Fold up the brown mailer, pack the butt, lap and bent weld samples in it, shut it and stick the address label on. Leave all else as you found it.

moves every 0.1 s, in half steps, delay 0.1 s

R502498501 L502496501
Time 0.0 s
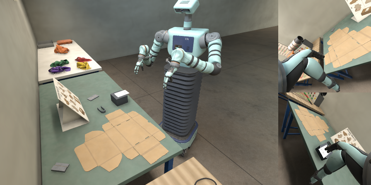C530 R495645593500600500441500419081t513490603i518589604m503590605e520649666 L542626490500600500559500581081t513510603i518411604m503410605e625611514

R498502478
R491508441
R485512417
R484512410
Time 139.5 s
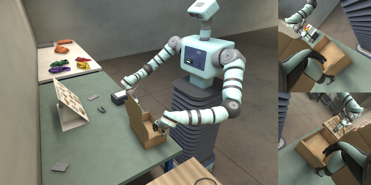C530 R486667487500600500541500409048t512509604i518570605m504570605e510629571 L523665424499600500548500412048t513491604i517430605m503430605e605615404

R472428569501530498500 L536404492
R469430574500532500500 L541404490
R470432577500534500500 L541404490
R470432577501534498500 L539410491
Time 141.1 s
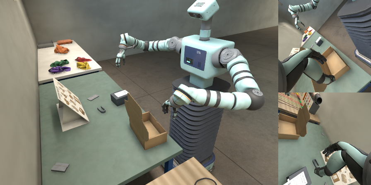C530 R460609550500600500446500416048t512509604i518570605m504570605e513594623 L535635421500600500548500412048t513491604i517430605m503430605e615599396

R486460540500518500500
R495480518500508500500
R499492506
hold
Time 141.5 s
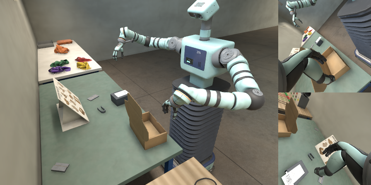C530 R456600559501600499435500424048t512509604i518570605m504570605e516586627 L535635421500600500548500412048t513491604i517430605m503430605e615599396

hold
hold
hold
hold
R505496503 L503500499
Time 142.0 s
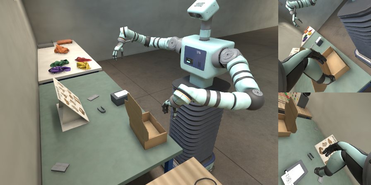C530 R456600560500600500435500424048t512509604i518570605m504570605e516586627 L535635421500600500548500412048t513491604i517430605m503430605e615599396

L504500497
R506496501
L503498499
hold
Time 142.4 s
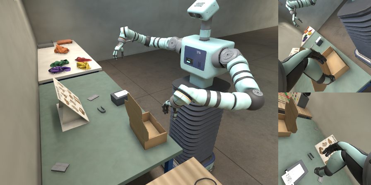C530 R457600560500600500435500424048t512509604i518570605m504570605e516586627 L535635420500600500548500412048t513491604i517430605m503430605e616599396

R502498501
L512498507
L540498523
L561496535
L567496536
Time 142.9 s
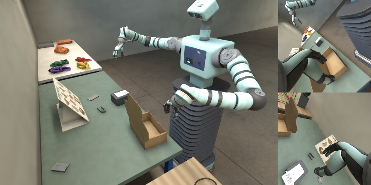C530 R456600560501600500435500424048t512509604i518570605m504570605e516586627 L540636423500600500548500412048t513491604i517430605m503430605e623598395

L558498531
L535498519
L514498508
hold
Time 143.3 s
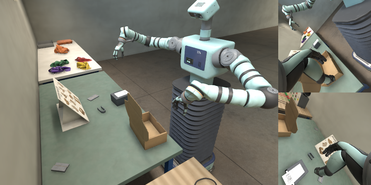C530 R457600560500600500435500424048t512509604i518570605m504570605e516586627 L550635429499600500548500412048t513491604i517430605m503430605e630597395

hold
L502498501
hold
R504498500 L504500502
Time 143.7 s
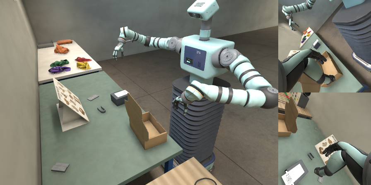C530 R456600560500600500435500424048t512509604i518570605m504570605e516586627 L550635429500600500548500412048t513491604i517430605m503430605e630597395

R502508501e501494503 L502510501e497502496
R500524500e505492507 L501524498e498514495
R500538500e507502508 L501536498e498532495
R500546500500500500500e507510508 L502546501501500498500e498540495
